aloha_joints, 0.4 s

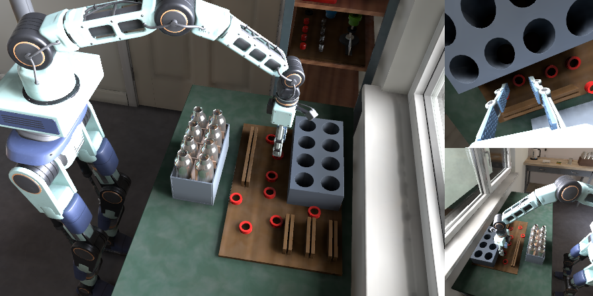R joints -12 70 4 59 -5 51 21, 657 151 68, 0 0 -100, -8 -100 0, 53. Torso joints 452. Base. Camera 669 -811 1101, -13 65 -75, 98 21 1
[-0.203, 1.216, 0.070, 1.031, -0.089, 0.895, 0.361, 0.39, 0.452, 0.000, 0.000, 0.000]

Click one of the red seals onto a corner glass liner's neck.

[-0.203, 1.260, 0.069, 0.999, -0.089, 0.882, 0.359, 0.39, 0.452, 0.000, 0.000, 0.000]
